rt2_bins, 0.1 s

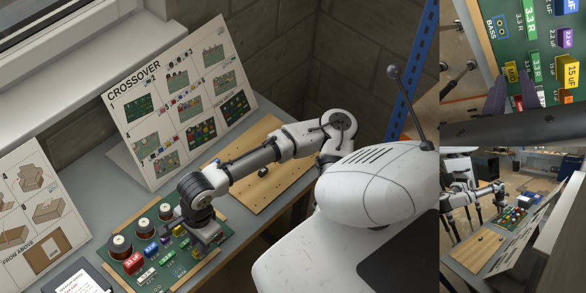R 541 87 812, 0 0 -100, 99 12 0, 21. Base. Camera -130 546 2180, 50 -39 -77, -61 -79 0

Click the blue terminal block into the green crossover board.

0 136 119 134 128 128 128 207 128 128 128
